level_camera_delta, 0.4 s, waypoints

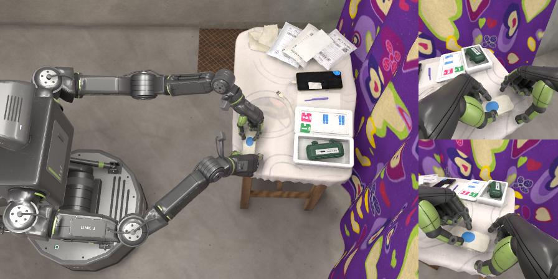R 77 1591 596, 7 83 55, 99 0 -13, 45, tips 15 6 124, 15 87 125, 6 44 74, -10 41 66, -21 39 60. L 85 1570 651, -8 85 -52, -99 0 15, 11, tips 15 -28 124, 15 -65 126, 6 -43 74, -10 -40 66, -22 -39 60. Camera 1610, -3 92 38, 100 3 0

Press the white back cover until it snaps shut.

R500500500500500500499t500500500i500500500m500500500r500500500l500500500 L498501497506500499489t502480494i503520493m500500498r500500498l501499498
